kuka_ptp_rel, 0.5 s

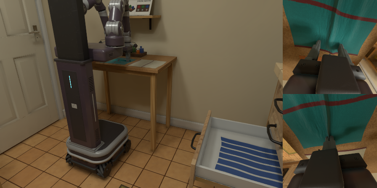R joints -16 32 21 113 -1 13 -74, 377 -101 793, 0 0 -100, 100 0 0, 2. L joints -17 32 22 110 1 18 -75, 383 87 800, -2 0 -100, -100 1 2, 60. Torso joints 649. Base. Camera -1068 -939 1167, 83 41 -38, 44 -90 -2

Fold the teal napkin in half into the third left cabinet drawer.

R: GRIP(0.0)
L: PTP_REL {A1 -0.09, A2 0.55, A3 0.29, A4 -0.27, A5 -0.10, A6 -0.74, A7 0.39}
